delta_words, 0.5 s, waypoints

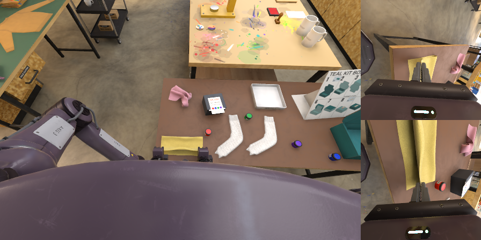R 112 792 210, 3 77 64, 0 -64 77, 2. L -102 793 212, 3 77 63, 0 -63 77, 2. Base. Camera 827, 0 89 45, 100 0 0

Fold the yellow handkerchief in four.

R down 12 near 6 tipaway 2 close 2 L left 1 down 11 near 4 tipaway 2 close 2 B500500500
